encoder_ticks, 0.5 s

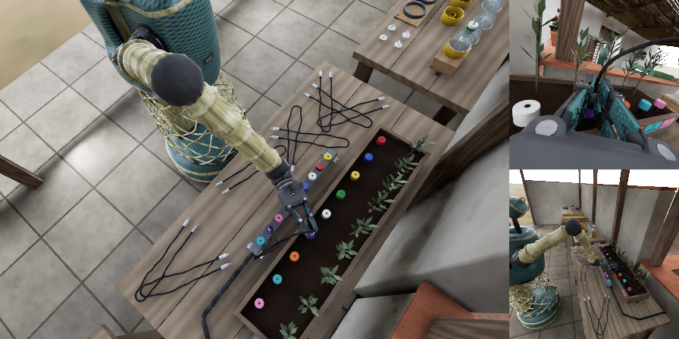R joints 128 14 9 109 -157 -78 -22, 897 -349 126, 88 -48 -1, -48 -88 0, 11. Torso joints 522. Camera 931 -605 1100, -28 30 -91, 81 59 -5
3508,2210,2156,3292,263,1163,1792,11,522

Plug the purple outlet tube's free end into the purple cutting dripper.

3509,2209,2155,3294,261,1158,1795,27,522
